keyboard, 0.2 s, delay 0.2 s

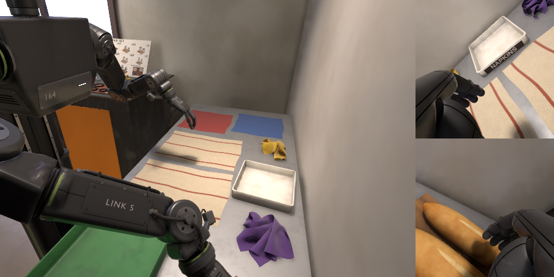R 49 484 221, 7 100 -6, 77 -9 -63, 70, tips 13 -2 104, 18 80 105, 3 81 105, -10 81 102, -23 81 89. L -99 406 859, 0 100 0, -97 0 26, 81, tips 13 10 103, 18 -89 104, 3 -90 105, -11 -90 102, -24 -88 86. Base. Camera 1383, 1 48 88, 100 -3 0

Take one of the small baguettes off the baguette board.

R> a1 f11 w1 x9 thumb 0 1 0 index 0 -1 0 middle 0 -1 0
